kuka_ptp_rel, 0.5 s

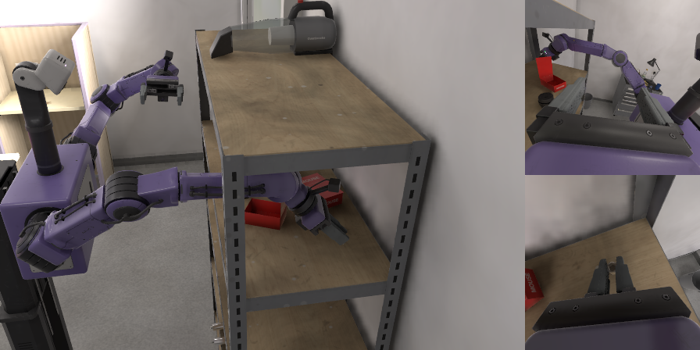R joints 133 17 16 49 135 49 1, 773 -353 1201, 69 -9 -72, -16 -99 -3, 16. L joints 143 73 73 114 22 -64 146, 364 116 1397, -5 -100 -7, -100 4 9, 94. Torso joints 761. Camera 429 -1204 1884, 15 85 -50, 98 -17 0

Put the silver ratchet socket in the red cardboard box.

R: PTP_REL {A1 22.43, A2 3.39, A3 -3.56, A4 30.21, A5 0.72, A6 -4.00, A7 9.08}
R: GRIP(0.0)
L: PTP_REL {A1 -0.01, A2 -0.01, A3 0.01, A4 -0.08, A5 0.04, A6 -0.07, A7 0.03}
